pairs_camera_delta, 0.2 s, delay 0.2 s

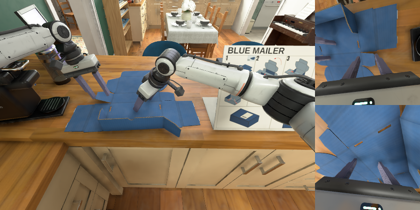R -65 -10 589, -37 44 82, -59 57 -57, 84. L -258 -49 589, 22 68 70, -97 20 11, 58. Base. Head 0 45. Camera 427, 0 -71 -71

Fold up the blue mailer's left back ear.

R: position x=+5 y=+19 z=+14 rotation rx=-1.5 ry=+1.0 rz=-1.7 grip=+1 | L: position x=+45 y=-24 z=-18 rotation rx=+0.4 ry=+3.8 rz=-3.3 grip=-1 | base forward=+0 left=+0 turn_left=+0.0
